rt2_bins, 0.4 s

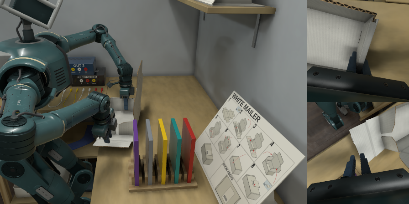R 297 -225 105, 11 36 -92, 37 85 38, 15. L 409 173 29, 1 -1 -100, 26 97 -1, 9. Base. Camera 294 -1061 664, 19 88 -44, 98 -20 2

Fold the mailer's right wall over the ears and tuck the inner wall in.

0 130 121 75 145 113 145 228 128 128 128 128 128 128 239 128 128 128
